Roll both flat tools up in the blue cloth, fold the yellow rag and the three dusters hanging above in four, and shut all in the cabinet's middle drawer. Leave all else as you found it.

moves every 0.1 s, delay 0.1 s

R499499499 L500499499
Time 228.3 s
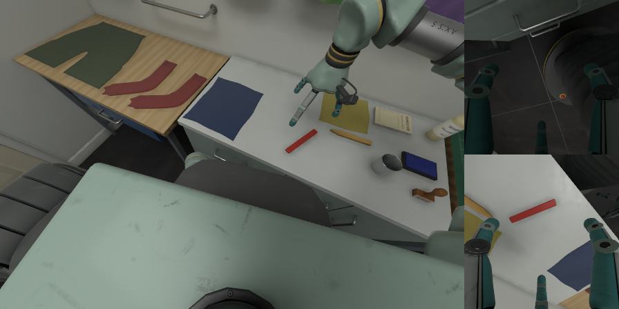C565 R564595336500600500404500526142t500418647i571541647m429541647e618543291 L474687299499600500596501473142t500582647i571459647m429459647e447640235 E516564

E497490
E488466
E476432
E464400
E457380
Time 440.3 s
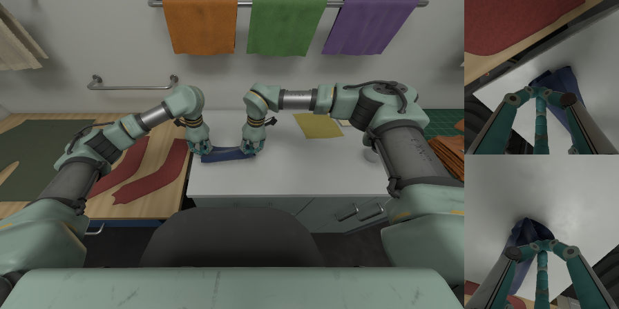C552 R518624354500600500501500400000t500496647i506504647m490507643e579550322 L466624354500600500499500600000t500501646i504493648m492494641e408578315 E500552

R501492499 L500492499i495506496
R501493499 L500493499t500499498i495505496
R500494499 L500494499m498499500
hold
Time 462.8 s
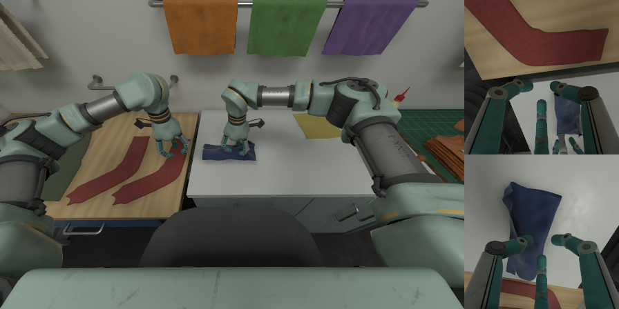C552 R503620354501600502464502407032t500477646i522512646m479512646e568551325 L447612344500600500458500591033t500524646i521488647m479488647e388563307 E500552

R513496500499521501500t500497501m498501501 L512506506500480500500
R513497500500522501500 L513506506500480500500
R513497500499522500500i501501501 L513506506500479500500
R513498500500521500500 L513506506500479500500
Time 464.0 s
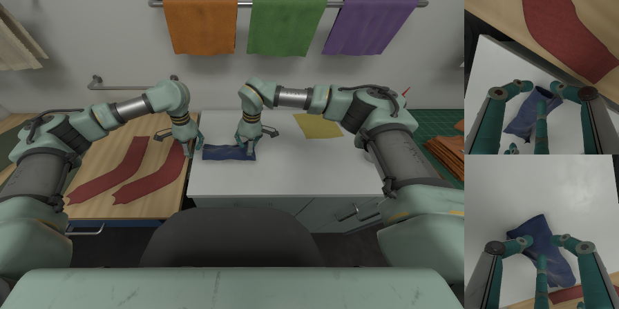C552 R515621355501600500413501451033t500475647i521512647m479512647e577554323 L458619351500600500411500546033t500524646i521488647m479488647e397565313 E500552

R511506500500521500500 L513509506500480500500
R511507500500520500500 L512509507500480500500
R510508500500520500500 L512509506500481500500
R509508500501519500500 L511509506500482500500
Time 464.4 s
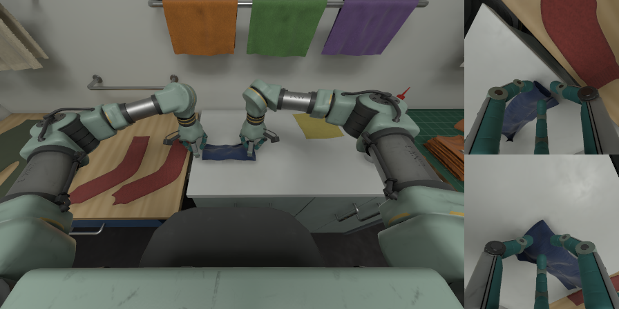C552 R518623355501600500404501473033t500475647i521512647m479512647e580557322 L462623353501600500403501524033t500524646i521488647m479488647e401565315 E500552

R508507500501517500500 L510508505500484500500
R506506499500514500500 L509506504500486500500
R505504499500510500500 L507504503500490500500
R503503499500507500500 L505502501500493500500
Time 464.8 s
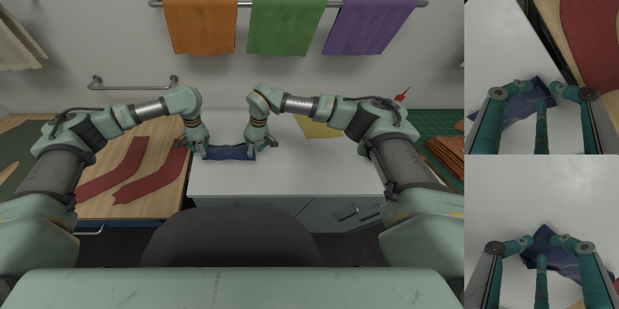C552 R521626355501600500400501494033t500475647i521512647m479512647e582561321 L465626356501600500400501503033t500524646i521488647m479488647e405566317 E500552

L502501500500496500500
R501500499
L500499499
hold
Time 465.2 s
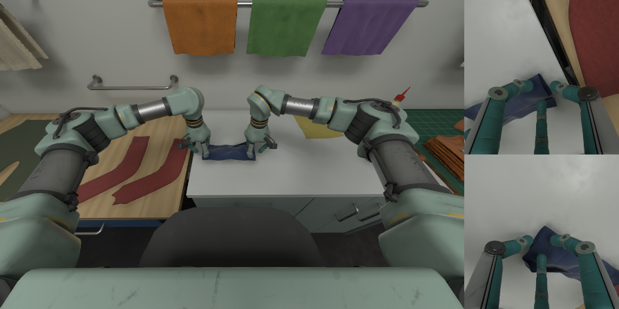C552 R521627355501600500400501499033t500475647i521512647m479512647e582561321 L466627356501600500400501499033t500524646i521488647m479488647e406566317 E500552

hold
R500500499 L500500499
R500501499 L500501499
R500503499 L500503499
R500505500 L500504499
R500506500 L500506499
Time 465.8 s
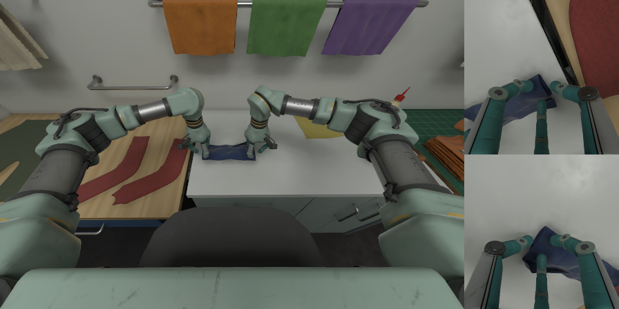C552 R521628355501600500400501499033t500475647i521512647m479512647e582562321 L466628356501600500400501499033t500524646i521488647m479488647e406567317 E500552

R500506500 L500506499
R499506500 L500507499
R499506500 L501506499
R499506500 L501506499
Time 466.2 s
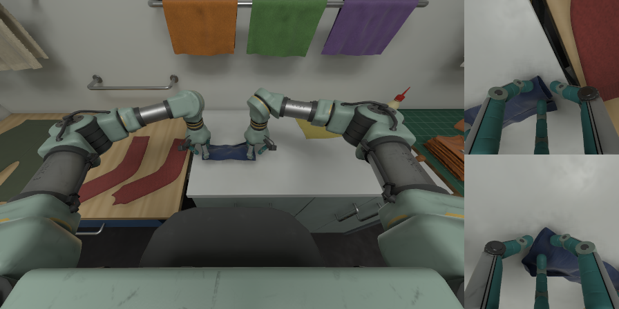C552 R521630356501600500400501499033t500475647i521512647m479512647e582563321 L466630356501600500400501499033t500524646i521488647m479488647e406568317 E500552

R500507500 L500506500
R500507499 L500506500
R500506499 L499506500
R500504499 L500505499
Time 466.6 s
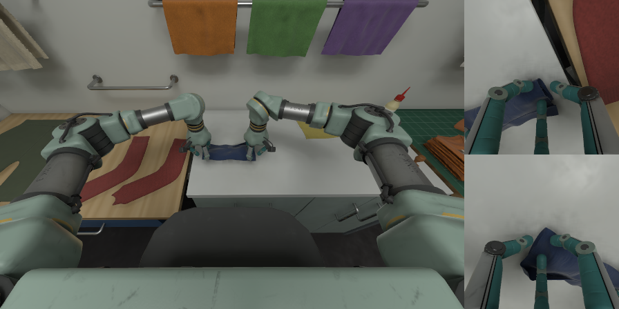C552 R521633356501600500400501499033t500475647i521512647m479512647e581565321 L466632356501600500400501499033t500524646i521488647m479488646e407570317 E500552

R500503500 L500503499
L500502499
hold
L500500499
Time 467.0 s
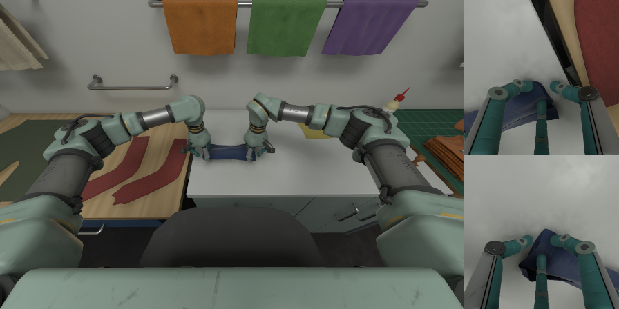C552 R521634356501600500400501499033t500475647i521512647m480512646e581566321 L466634356501600500400501499032t500524646i521488647m479488646e407571317 E500552

Lm499499501
Rm498501501
hold
R500500499t500505500i495497500m503498501 Lt500496500i496502500m504502500
R499500499 L501500499
Rt500505500i495497500m504498500 L502500499t500496500i495502500m504502500
R498500498t500505500i495497500m504498500 Lt500496500i495503500m504502500
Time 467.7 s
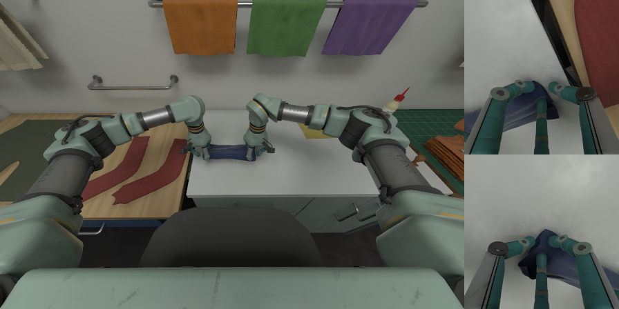C552 R521634357501600500400501499024t500480647i517510647m483510646e581566321 L466634357501600500400501499025t500520646i518489647m482490646e407571317 E500552

R498500498t500505500i495497500m504498500 L503499499t500496500i495503499m504502500
R497500498t500505500i495497500m504498501 L503500499t500496500i495503499m504502500
R497501498t500505500i494497499m504498500 L503500499t500496500i495503499m505502500
R497501498t500505500i494497499m505498500 L503500498t500496500i495502500
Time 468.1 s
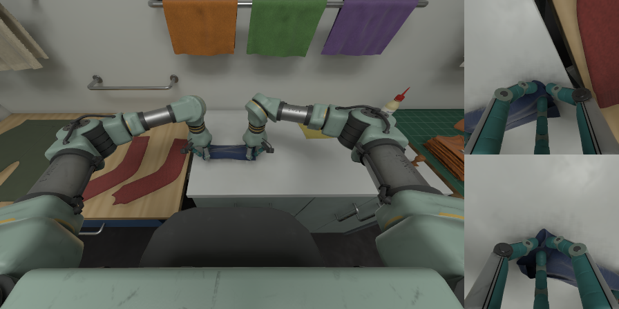C552 R520634357501600500400501499015t500486647i514507648m486507647e580566321 L467634357501600500400501499017t500516646i515492647m485493647e408571317 E500552

Rt500505500i494497499m505498500 L503500498t500496500i495502500m505501500
R498501498t500505500i494498500m505499500 L504500498t500496500i494502499m506501499
R498501499t500506499i494497499m506499499 Lt500495500i493502499m506502499
R498502499t500503499i493497499m502501499 L503501499t500495500i492502499m502499499
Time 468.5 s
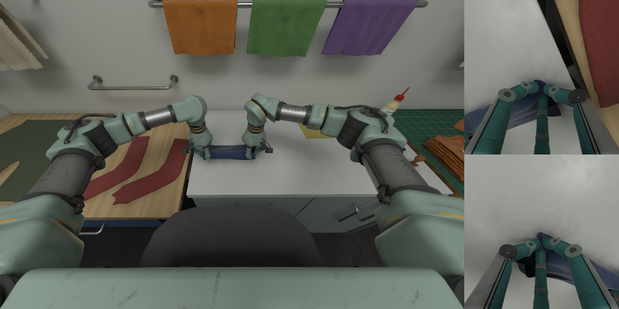C552 R519634357501600501400501499007t500489648i510505648m488505647e580566321 L468634357501600500400501499012t500512647i514494648m487494647e408571317 E500552

R498502499t500504498i495498497m504499498 Lt500494499i496500498
Rt500508496i491495494m508497496 Lt500493499i497499498
Rt500511495i487493492m512494494 Lt500493499
Lt500494499
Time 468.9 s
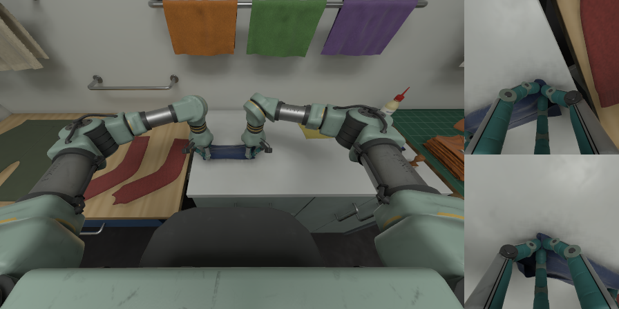C552 R519634357501600500400501499005t500491647i509505648m490505647e579566322 L468634357501600500400501499007t500506647i513495647m486494647e409571318 E500552

Lt500497499
Rt500510495 Lt500496497i492502496m507502497
Lt500493495i488505494m511504495
Lt500492496i487505494m512505495
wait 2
Rt500512494i484491491m514493492 Lt500491495i487505493m513506493
Rt500519489i477487483m522488485 Lt500485491i479510487m521511487
R500500499t500523486i471484478m527485480 L501499499t500481486i474512481m526514481
R500498499i471483477 L501497499i474512481
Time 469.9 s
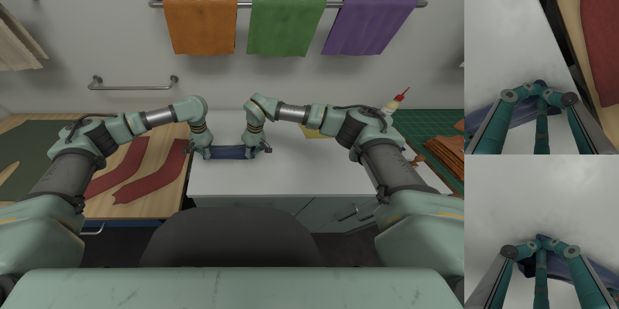C552 R519634357501600500400501499003t500491647i508505648m490504646e579566322 L468634357501600500400501498000t500502646i509497646m489495646e409571318 E500552

R500495499t500523486 L501494499t500481487
R500493498i472483477 L501492499
R500490498 L501490498
R500489498 L501489498
